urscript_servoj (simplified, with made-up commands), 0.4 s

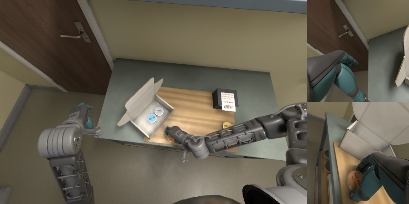R joints 33 61 -102 127 -17 -55 85, 263 -156 26, 0 0 -100, 93 37 0, 51, tips 15 12 124, 23 78 125, 6 77 125, -10 41 59. L joints 3 8 -15 138 -2 -103 17, 427 169 274, 0 0 -100, -100 0 0, 96, tips 15 12 123, 21 -106 124, 4 -106 125, -13 -107 122. Torso joints 476. Base. Camera 213 -20 815, 34 -13 -93, -36 -93 0
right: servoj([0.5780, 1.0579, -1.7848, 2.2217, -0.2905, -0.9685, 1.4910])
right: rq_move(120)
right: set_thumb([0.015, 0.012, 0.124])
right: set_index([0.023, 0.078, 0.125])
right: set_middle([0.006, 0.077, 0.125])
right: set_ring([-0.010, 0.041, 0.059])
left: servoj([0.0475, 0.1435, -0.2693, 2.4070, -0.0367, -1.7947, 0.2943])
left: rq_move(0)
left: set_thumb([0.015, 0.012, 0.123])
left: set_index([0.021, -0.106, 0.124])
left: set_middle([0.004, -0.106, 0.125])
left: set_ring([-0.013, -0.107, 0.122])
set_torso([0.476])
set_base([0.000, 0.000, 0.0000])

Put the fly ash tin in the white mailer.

right: servoj([0.5822, 1.0699, -1.7794, 2.2474, -0.2795, -0.9827, 1.4818])
right: rq_move(159)
right: set_thumb([0.016, 0.027, 0.122])
right: set_index([0.023, 0.070, 0.124])
right: set_middle([0.006, 0.069, 0.124])
right: set_ring([-0.010, 0.042, 0.056])
set_base([0.000, 0.000, 0.0002])
